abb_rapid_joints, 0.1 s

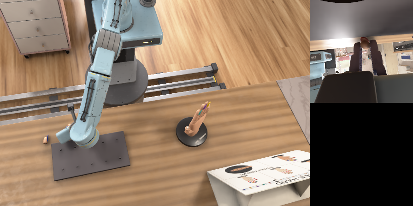R joints 13 71 -15 54 -46 103 -74, 593 -279 17, -59 -27 -76, 41 -91 0, 15. Torso joints 497. Base. Camera 1141 -174 1129, -46 20 -87, 23 97 10
MoveAbsJ [13.3,70.6,-14.9,54.1,-46.1,102.7,-73.6], vmax, fine, tool0;
g_MoveTo 14.8;
Set_torso [497.5];
Set_base [0.0,0.0,0.0];

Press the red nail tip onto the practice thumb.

MoveAbsJ [13.1,69.5,-14.6,54.8,-45.8,102.8,-73.8], vmax, fine, tool0;
g_MoveTo 0.3;
